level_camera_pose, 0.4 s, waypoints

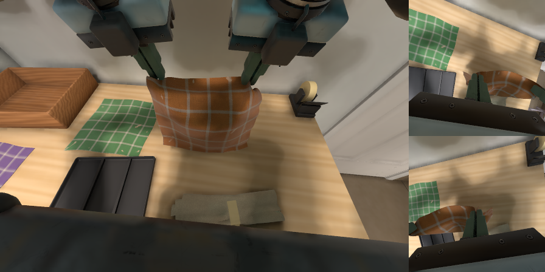R 81 152 237, -6 94 33, 100 7 -2, 3. L -86 146 243, 10 94 31, 99 -10 -4, 2. Base. Head 5 55. Camera 429, 0 82 57, 100 0 0
R520538309494594533600507498003 L479537311510594531599490496002 B500500500 E500500

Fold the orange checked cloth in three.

R521536307495594534599508491005 L479535311512594532599491491000
